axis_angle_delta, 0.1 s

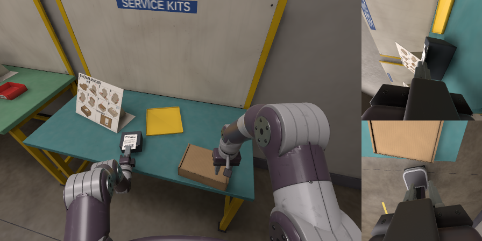R 401 -160 241, -1 0 -100, 0 -100 0, 34. L 622 309 80, 99 11 -1, -1 0 -100, 0. Base. Camera 24 2 893, 71 1 -70, 2 -100 0

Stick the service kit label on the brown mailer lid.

right position: 0.0 0.0 0.0; rotation: 0.23 0.97 -0.02 0.1
left position: 0.1 0.0 0.0; rotation: -0.07 0.96 0.27 0.1; gripper: 0.0
